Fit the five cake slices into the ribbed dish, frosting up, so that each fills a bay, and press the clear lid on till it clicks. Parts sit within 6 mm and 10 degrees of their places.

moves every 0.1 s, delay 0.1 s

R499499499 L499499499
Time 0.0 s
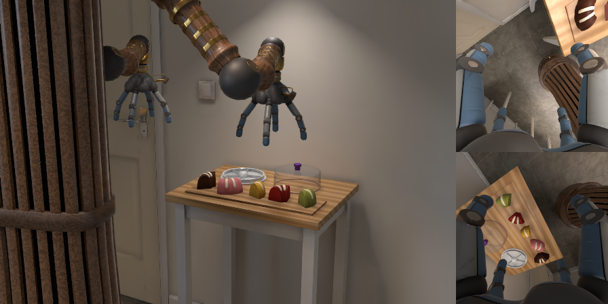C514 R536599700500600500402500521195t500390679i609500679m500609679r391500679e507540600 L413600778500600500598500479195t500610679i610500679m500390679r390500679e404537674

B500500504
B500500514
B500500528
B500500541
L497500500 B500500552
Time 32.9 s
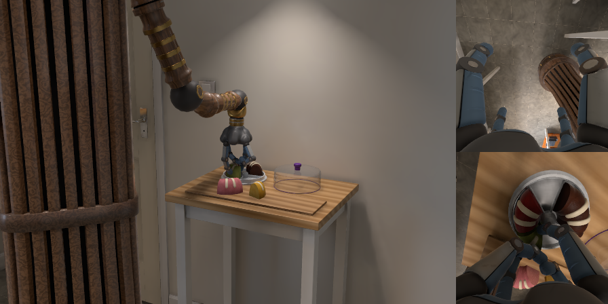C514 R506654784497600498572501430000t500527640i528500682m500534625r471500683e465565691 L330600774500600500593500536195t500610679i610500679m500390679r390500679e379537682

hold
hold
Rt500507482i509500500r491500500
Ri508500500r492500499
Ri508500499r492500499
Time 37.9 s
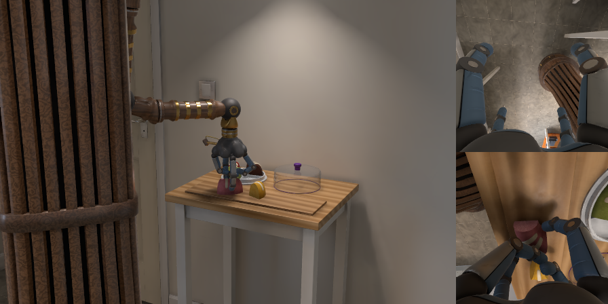C514 R500655739499600500598501521000t500527640i539500679m500535625r461500680e408569694 L330600774500600499593500536195t500610679i610500679m500390679r390500679e379537682

Ri492500501r509500500
Ri492500501r510500499
Rt500508484i491500500r511500498
Ri490500499r512499498
Rt500508482i488500498r513499497
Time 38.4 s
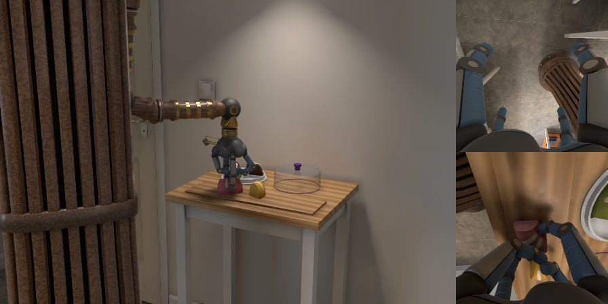C514 R500655739499600500598501521000t500527640i532500682m500535625r469500682e408569694 L330600774500600499593500536195t500610679i610500679m500390679r390500679e379537682

Ri488500497
hold
Rt500507482
hold
hold
R499496499
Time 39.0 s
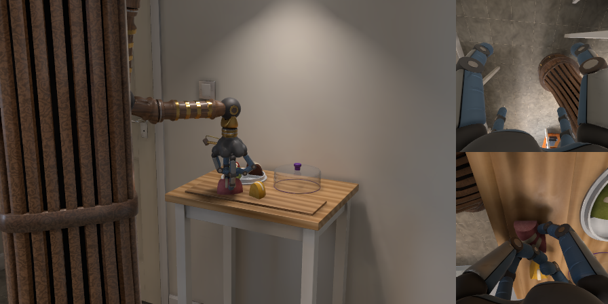C514 R500655739499600500598501521000t500527640i530500683m500534625r470500683e408569694 L330600774500600499593500536195t500610679i610500679m500390679r390500679e379537682

R499489499
R499477499e499500497
R501468501e503501494
R506465512500498500500e518504491
R512468524500495500500e538508484
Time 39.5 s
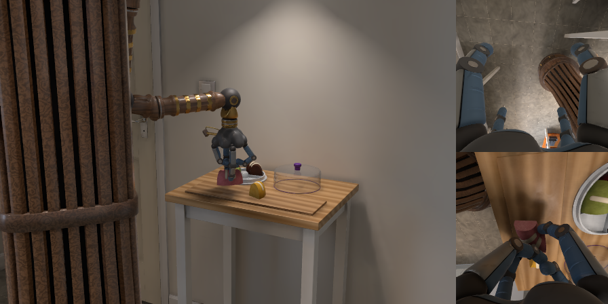C514 R500644741500600500598500521000t500526640i530500683m500534625r471499683e407569693 L330600774500600499593500536195t500610679i610500679m500390679r390500679e379537682

R516480529500494500500e552508479
R517493530500494501500
R516499529501495501500
R515500528501495500500
R514499528501494500500
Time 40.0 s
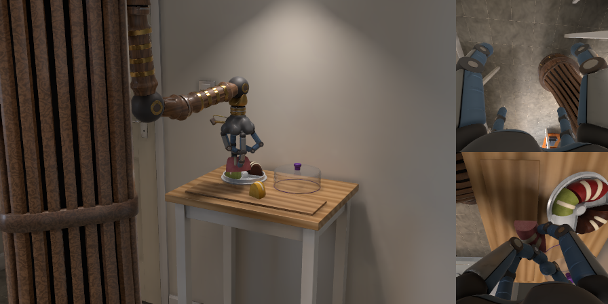C514 R509637757500600499595501531000t500527640i530500683m500534625r472499682e434572683 L330600774500600499593500536195t500610679i610500679m500390679r390500679e379537682

R515499529502494501500
R516499531502495501500e557485505
R517499533502494500500e555482512
R516500531502494500500
R513502523502496500500
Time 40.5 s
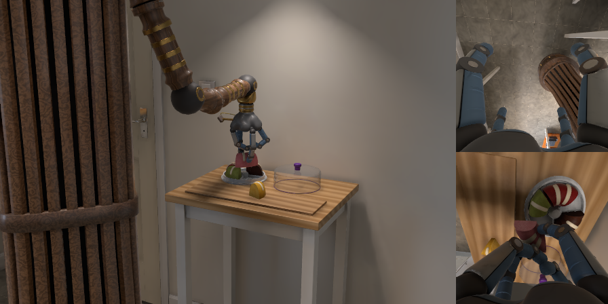C514 R517638775500600499591501542000t500526640i529500683m500534625r472499682e466565682 L330600774500600500593500536195t500610679i610500679m500390679r390500679e379537683

R508503514
R503502505502499500500
R501500501
hold
hold
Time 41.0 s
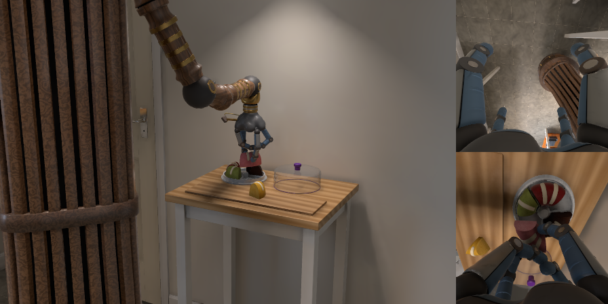C514 R520639781500600500590500545000t500527640i529500683m500534625r472499682e475561686 L330600774500600500593500536195t500610679i610500679m500390679r390500679e379537682

hold
R499503499500499500500
R499508498500499501500
R500515498501498501500
R500521498501498501500
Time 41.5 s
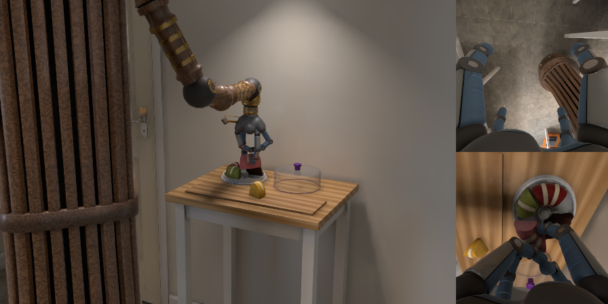C514 R520642781499600500589501546000t500526640i529500683m500534625r472499682e476561687 L330600774500600499593500536195t500610679i610500679m500390679r390500679e379537683

R499523498
R499521498500499500500
R499516498
R499511499
R499505499
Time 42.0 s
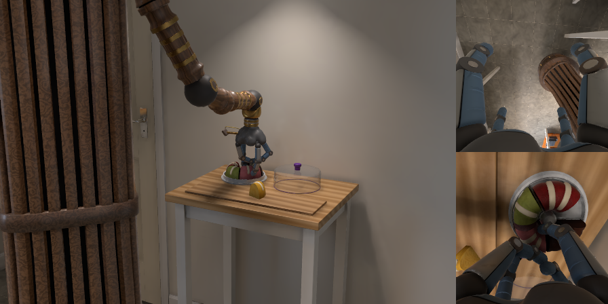C514 R520654781498600500588502548000t500527640i529500683m500534625r472499682e477560688 L330600774500600499593500536195t500610679i610500679m500390679r390500679e379537682

R499501498501500500500
hold
hold
R500499499
hold
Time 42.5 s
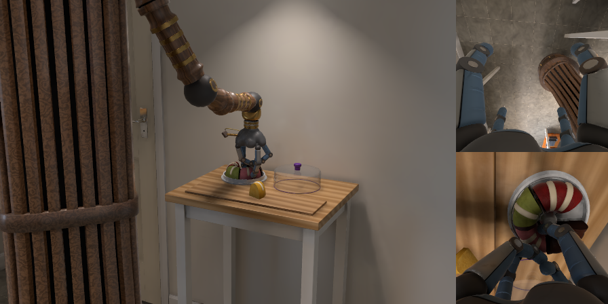C514 R520655781498600501588502548000t500526640i529500683m500534625r472499682e476560688 L330600774500600499593500536195t500610679i610500679m500390679r390500679e379537682

Ri510500501r491500500
Ri508500500r492500499
Ri508501499r492501499
Ri508501499r491501500
Ri509501499r494500500
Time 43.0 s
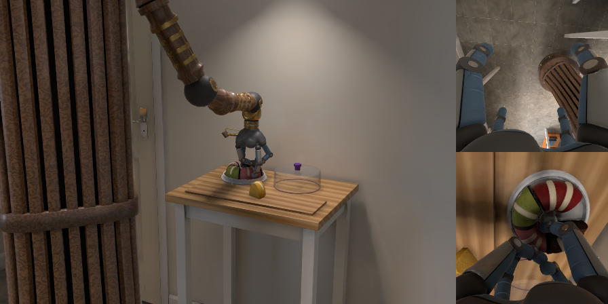C514 R521655781498600501588502548000t500526640i536500682m500534625r464500681e477560689 L330600774500600499593500536195t500610679i610500679m500390679r390500679e379537683

Ri505500500r497500501
Rt500508483i504499502
Ri499499502
Rt500508482i495498502r501500500
Ri494498501
Ri495499501
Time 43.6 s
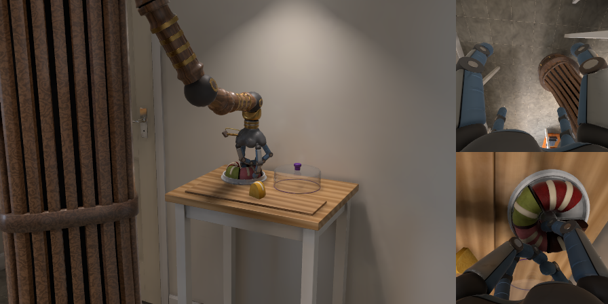C514 R521655781498600501588502548000t500527640i538500682m500534625r460500682e477560689 L330600774500600499593500536195t500610679i610500679m500390679r390500679e379537683

Ri498500500
Ri502502500
Ri505502499
Ri505501499r500500499
Ri506500498
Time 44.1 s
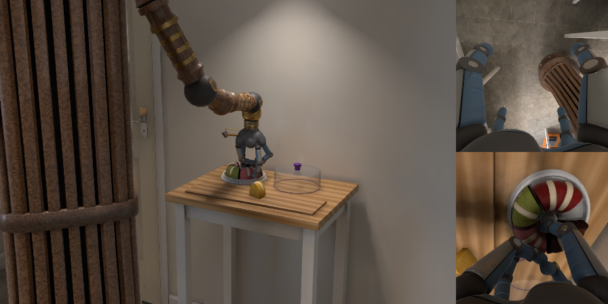C514 R520655781498600501588502548000t500527640i536500683m500535625r460500682e477560689 L330600774500600499593500536195t500610679i610500679m500390679r390500679e379537682

Rt500508483i503500499
Ri501500500
Rt500508482
R499496498
R499487498i499499501e499500501
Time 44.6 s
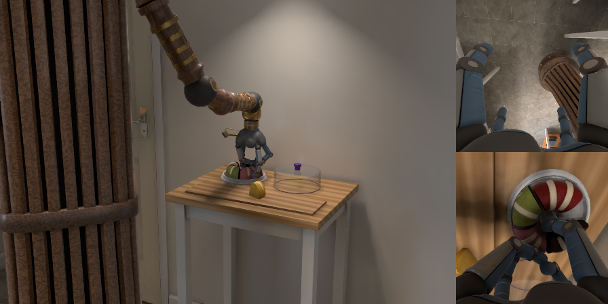C514 R520655781498600501588502548000t500527640i539500681m500535625r460500681e477560689 L330600774500600499593500536195t500610679i610500679m500390679r390500679e379537683

R499477494500499500500i501500499r499500499e497502496
R500467482500494500500i502500498r498500498e493505485
R502465468500489499500t500508484e485509478
R503478459500487499500t500508483e472513481
R503493455499486500500t500508482i501500499e464514488
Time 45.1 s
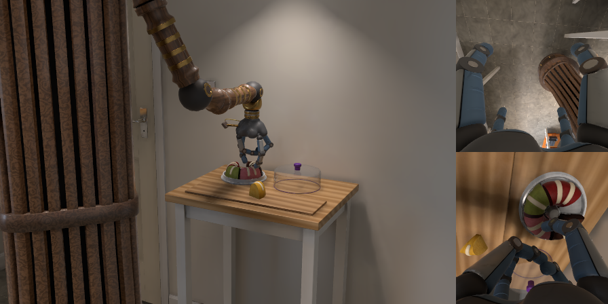C514 R521642774499600501584500555000t500527640i541500680m500535626r459500680e471563681 L330600774500600499593500536195t500610679i610500679m500390679r390500679e379537682

R502500454499485500500i501500499
R502501455499485499500
R503500455498486499500t500507482
R503500455498486499500
R503501454499485499500t500508484
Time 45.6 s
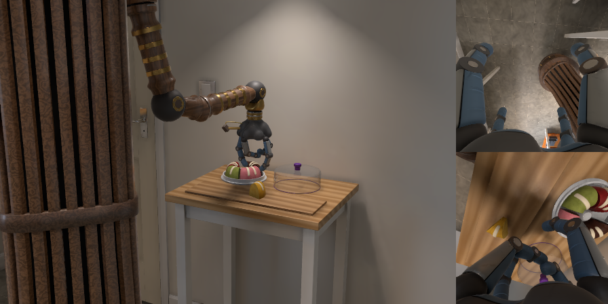C514 R523641750499600502566499575000t500527640i542500679m500535626r458500679e450570675 L330600774500600499593500536195t500610679i610500679m500390679r390500679e379537683

R502502455499485499500t500508483
R501505464498488500500t500508482
R500508476498492500500e489500508
R501508485498496499500e496500501
R499505493
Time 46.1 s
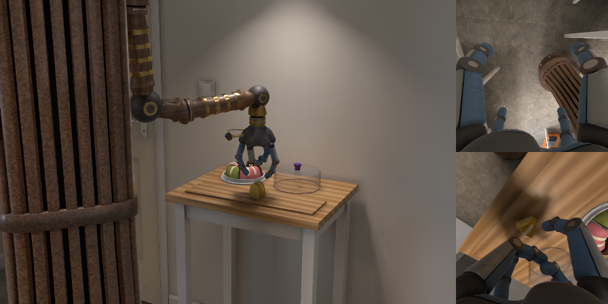C514 R525643730500600501547499588000t500527640i542500679m500535626r458500679e432572684 L330600774500600499593500536195t500610679i610500679m500390679r390500679e379537683

hold
R499499498t500508484
Rt500508483
Rt500508482
R499500499
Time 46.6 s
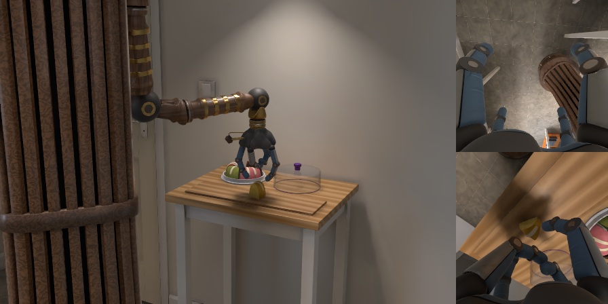C514 R526644729500600500546500589000t500527640i542500679m500535626r458500679e431572685 L330600774500600499593500536195t500610679i610500679m500390679r390500679e379537683

R499506498
R499514498500499501500
R500519498
R500520498t500508484
R499515498t500508483
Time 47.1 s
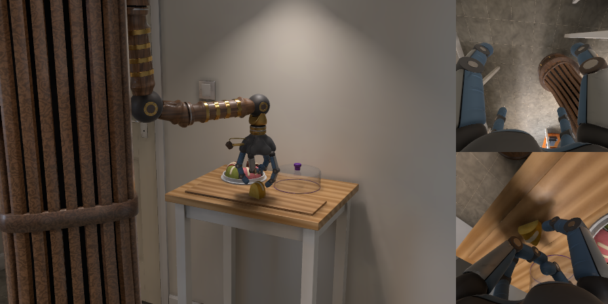C514 R526651729499600499545501589000t500527640i542500679m500535626r458500679e433572683 L330600774500600499593500536195t500610679i610500679m500390679r390500679e379537683

R499507499t500507482
hold
R499499499
hold
hold
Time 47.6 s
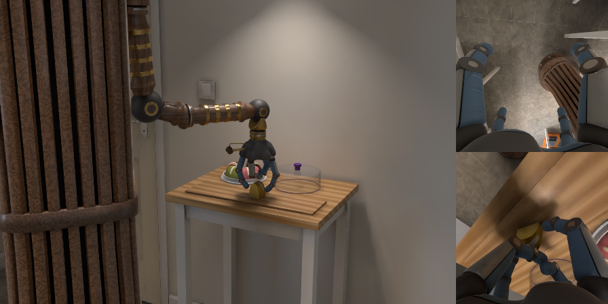C514 R526655729499600500545501589000t500526640i542500679m500535626r458500679e433572683 L330600774500600499593500536195t500610679i610500679m500390679r390500679e379537683

Rt500508484i492500501r508500501
Rt500508483
Rt500508482i492500501r508500501
Ri492500501r509500500
Ri491500500r510500499
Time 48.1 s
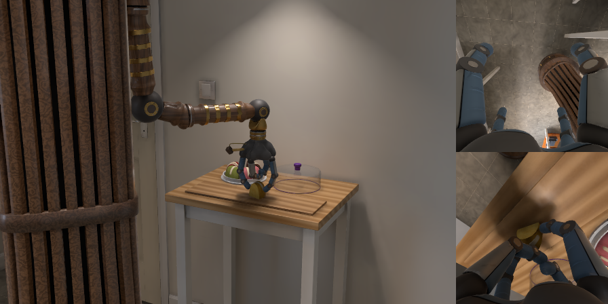C514 R526655729499600500545501589000t500527640i534500680m500535625r466500681e433572683 L330600774500600499593500536195t500610679i610500679m500390679r390500679e379537683

Ri490500499r511500498
Ri488500498r512501497
Ri487500496r513501496
hold
hold
R499494499i489500496r512500496
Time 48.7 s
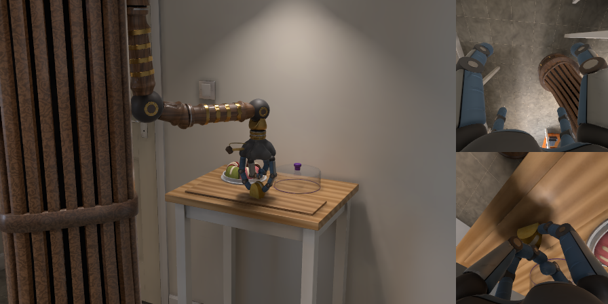C514 R526654729499600500545501589000t500526640i530500682m500535625r470500682e433572683 L330600774500600499593500536195t500610679i610500679m500390679r390500679e379537683

R499487498
R499475498
R498465502501497500500
R496465516500486500500
R494472530500473500500
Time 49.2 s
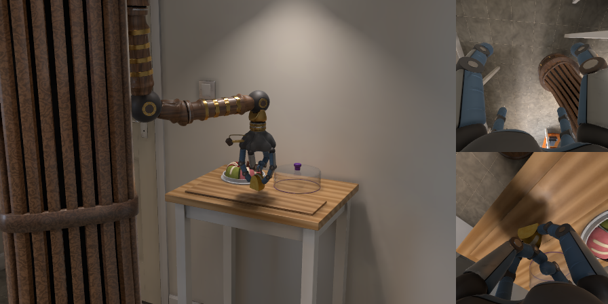C514 R525645729500600500544500590000t500526640i530500682m500534625r472500682e431572684 L330600774500600499593500536195t500610679i610500679m500390679r390500679e379537683

R492484541500464500500e539497475
R491494547500459500500e550493475
R491499550501457500500e558489481
R492499550501457500500e560485491
R491498550501457500500e559482503
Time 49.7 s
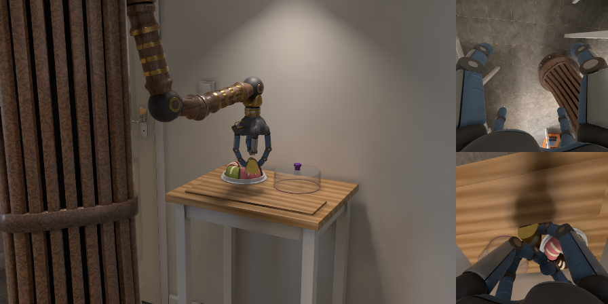C514 R521637752500600499479501598000t500527640i529500682m500535625r472500682e452569674 L330600774500600499593500536195t500610679i610500679m500390679r390500679e379537683

R490498551502456501500e556480512
R491498551502457501500e552478521
R491498550502457500500e547475529
R491498549502458500500e541474534
R492498547502460500500e535474538
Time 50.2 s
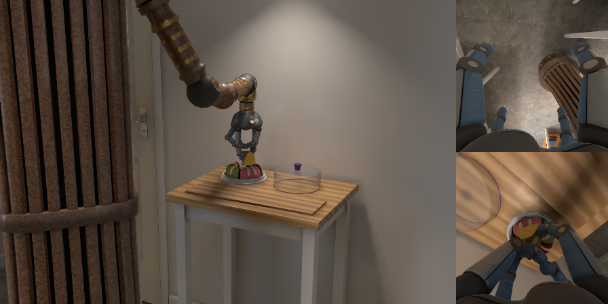C514 R516637780501600499414501552000t500527640i529500682m500534625r472500682e481558682 L330600774500600500593500536195t500610679i610500679m500390679r390500679e379537683

R493498543502464500500e527476538
R494499536501469500500e519479536
R495501526501477500500e511485529
R497503518502484500500
R499502509502491500500
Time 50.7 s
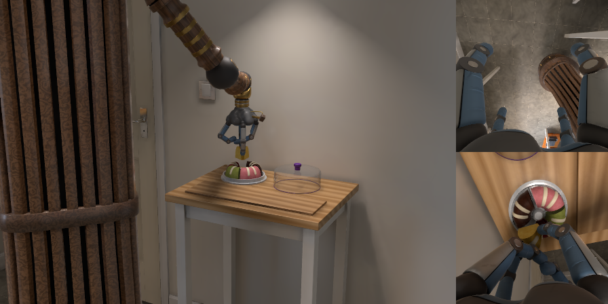C514 R513638802501600499400501492000t500526640i529500682m500534625r472500682e494547701 L330600774500600499593500536195t500610679i610500679m500390679r390500679e379537682

R499500503501496500500
hold
hold
hold
hold
R499503499
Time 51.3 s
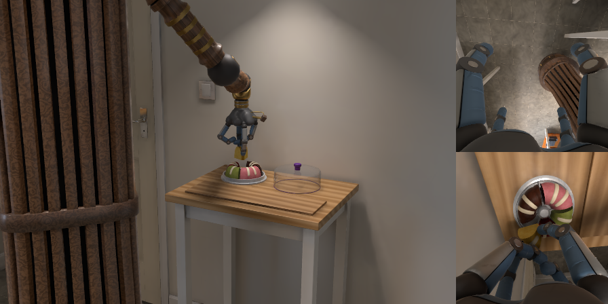C514 R512639805501600500401501483000t500527640i529500682m500535625r472500682e495545703 L330600774500600499593500536195t500610679i610500679m500390679r390500679e379537682

R499508499501500501500
R500516499
R500522499501501500500
R499523499
R499521499501500500500
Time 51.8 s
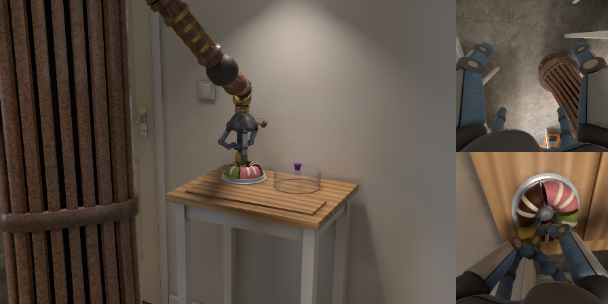C514 R513646805500600501401500484000t500526640i529500682m500534625r472500682e493546705 L330600774500600500593500536195t500610679i610500679m500390679r390500679e379537682

R499516498
R499511498
R499506498
hold
R499499499
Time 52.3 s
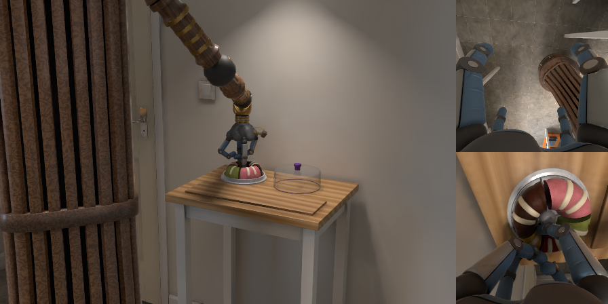C514 R513655805500600501401500484000t500527640i529500682m500535625r472500682e491546708 L330600774500600499593500536195t500610679i610500679m500390679r390500679e379537682

hold
hold
Rt500508483i509500500r491500500
Ri508500499r492500499
Ri508500499r492500499
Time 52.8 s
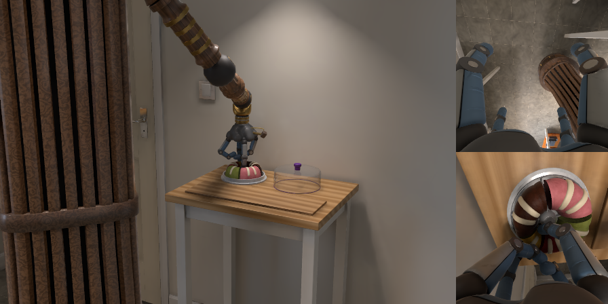C514 R513655805500600501401500484000t500527640i531500681m500534625r470500682e491546709 L330600774500600499593500536195t500610679i610500679m500390679r390500679e379537682

Rt500508482i509500499r491500499
Rr493500499
Ri505500499
Rr497500499
Ri502500499
hold
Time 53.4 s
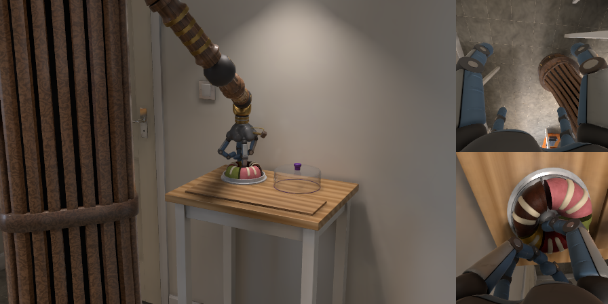C514 R513655805500600502401500484000t500527640i542500680m500535626r459500680e491546708 L330600774500600499593500536195t500610679i610500679m500390679r390500679e379537682

hold
R499490498t500508483e499500501
R500478498e502500496
R501462497t500508482e509497491
R506452494e514494487
R522462482e515493483
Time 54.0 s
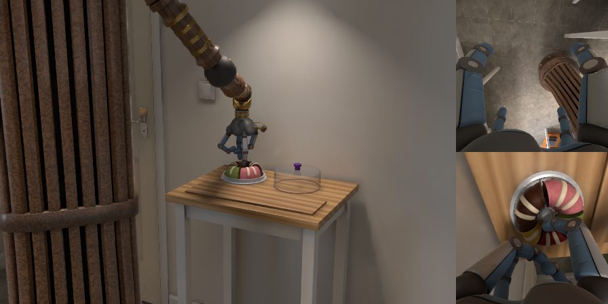C514 R513646805500600502401500484000t500527640i543500679m500535626r458500679e493546704 L330600774500600499593500536195t500610679i610500679m500390679r390500679e379537682

R538479469e515493481
R547491463e514493480
R550497461499500500500t500508484e514493482
R549499461t500508483e513492484
R548499461499500500500t500508482e513491486
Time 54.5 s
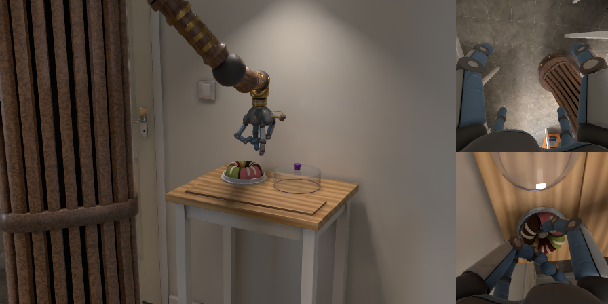C514 R533635790500600502401500484000t500527640i543500679m500535626r458500679e500544691 L330600774500600499593500536195t500610679i610500679m500390679r390500679e379537682

R548498462e513489488
R546498463t500507482e513489491
R540499467e511490494
R534500472e510491498
R525502479499500499500t500508484e507493502
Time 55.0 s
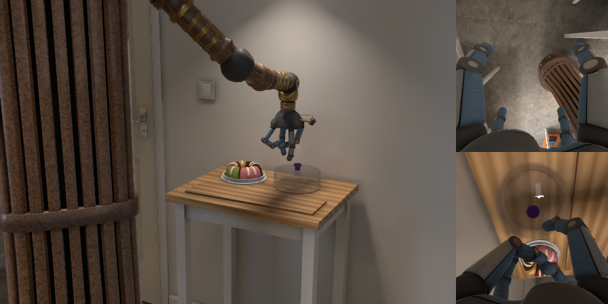C514 R558635771500600501401500484000t500527640i543500679m500535626r458500679e507539683 L330600774500600499593500536195t500610679i610500679m500390679r390500679e379537683

R516503486t500508483
R508502493t500508482
R503500496
hold
hold
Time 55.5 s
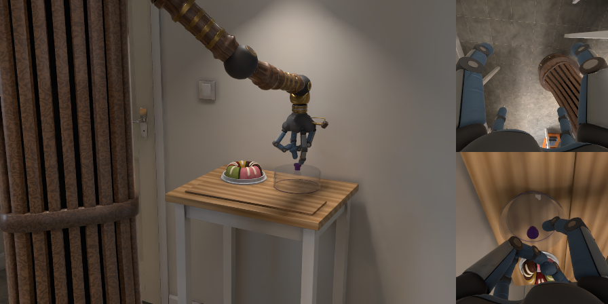C514 R567637765500600500401500484000t500527640i543500679m500535626r458500679e509537683 L330600774500600499593500536195t500610679i610500679m500390679r390500679e379537683

hold
R499504498t500508484
R498510498t500508483
R498513498t500508482
R499512498
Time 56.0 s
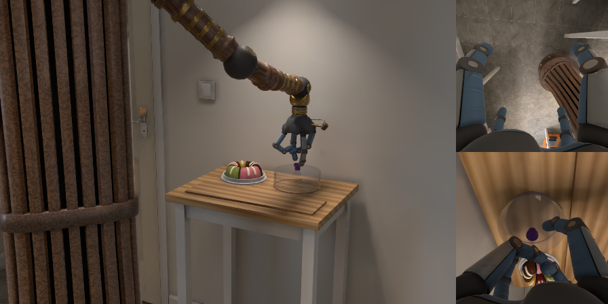C514 R567640764500600500401500484000t500527640i543500679m500535626r458500679e508537683 L330600774500600500593500536195t500610679i610500679m500390679r390500679e379537683

R499508499501500500500
R499503499
R499500498
Rt500508484
Rt500508483
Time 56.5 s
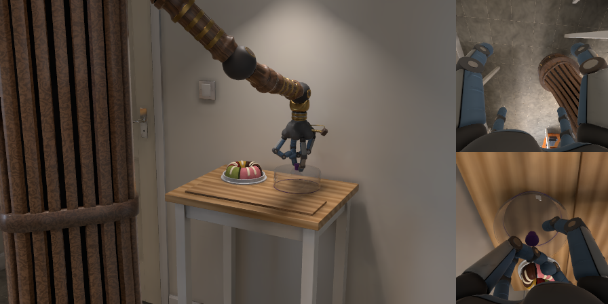C514 R567644764500600500401500484000t500527640i543500679m500535626r458500679e507538685 L330600774500600499593500536195t500610679i610500679m500390679r390500679e379537683

Rt500508482
Ri491500501r510500500
Ri492500501r508500501
Ri492500501r508500501
Ri492500501r508500501
Rt500508484i492500501r508500501
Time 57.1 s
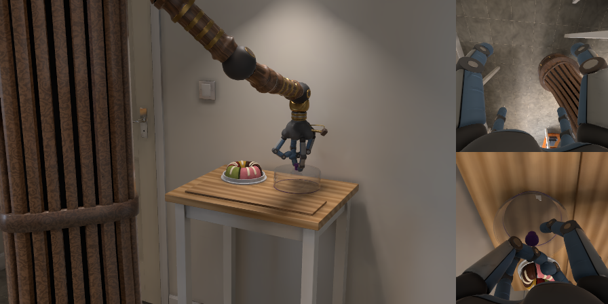C514 R567644765500600500401500484000t500527640i535500680m500536626r465500680e507538685 L330600774500600499593500536195t500610679i610500679m500390679r390500679e379537683

Rt500508483i492500500r508500500
Rt500508482i492500500r508500500
Ri492500500r508500500
Ri492500500r509500499
Ri490500498r510500498
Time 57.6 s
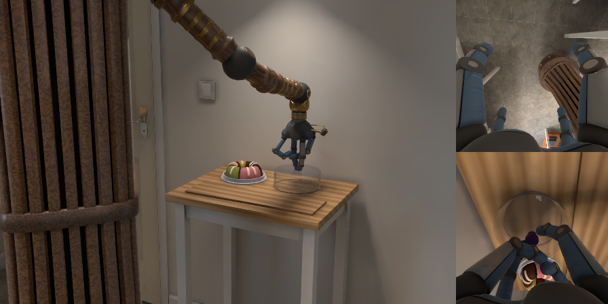C514 R567644764500600500401500484000t500527640i524500681m500535626r476500681e507538685 L330600774500600499593500536195t500610679i610500679m500390679r390500679e379537683

Rt500508483i489500497r511500497
Ri487500496r512500496
Rr513500495
Rt500507482r512500495
R499494499
R499487498
